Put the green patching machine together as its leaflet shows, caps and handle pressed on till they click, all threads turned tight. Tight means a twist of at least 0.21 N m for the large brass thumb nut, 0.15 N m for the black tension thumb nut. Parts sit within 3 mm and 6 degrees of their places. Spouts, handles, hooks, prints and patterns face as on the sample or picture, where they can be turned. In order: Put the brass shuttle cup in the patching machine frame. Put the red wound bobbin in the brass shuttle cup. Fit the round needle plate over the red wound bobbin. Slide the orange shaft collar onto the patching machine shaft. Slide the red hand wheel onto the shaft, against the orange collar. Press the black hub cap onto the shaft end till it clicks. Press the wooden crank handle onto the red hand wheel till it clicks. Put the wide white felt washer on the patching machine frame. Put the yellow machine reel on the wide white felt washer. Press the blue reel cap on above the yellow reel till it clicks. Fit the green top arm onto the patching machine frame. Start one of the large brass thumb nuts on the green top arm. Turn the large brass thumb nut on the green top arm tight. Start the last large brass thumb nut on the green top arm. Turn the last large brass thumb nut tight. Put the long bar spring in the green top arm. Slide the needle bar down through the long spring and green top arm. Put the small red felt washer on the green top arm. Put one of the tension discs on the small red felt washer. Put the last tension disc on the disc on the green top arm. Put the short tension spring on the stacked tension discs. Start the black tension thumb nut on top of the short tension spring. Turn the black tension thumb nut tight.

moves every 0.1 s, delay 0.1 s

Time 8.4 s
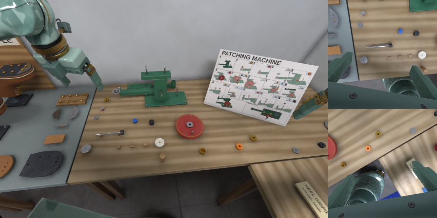C549 R603574310504598521598500481110e638533237 L436574342504598520598500482110e378531287 E512549

B531487539
B531488538
B529489536
B528489534
B526489532
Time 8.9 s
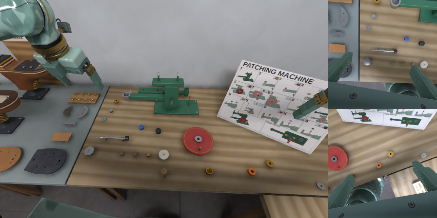C549 R603574310504598521598500481110e638533236 L436574342504598520598500482110e378531286 E512549

B524490530
B522491528
B520492525
B517492522
B514494518
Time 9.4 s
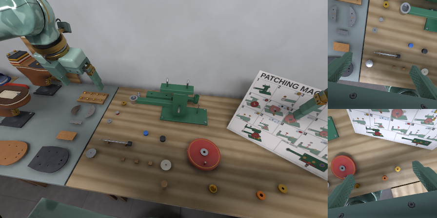C549 R603574310504598520598500481110e638533236 L436574342504598520598500482110e378531286 E512549

B511495514
B509496510
B505498506
hold
hold
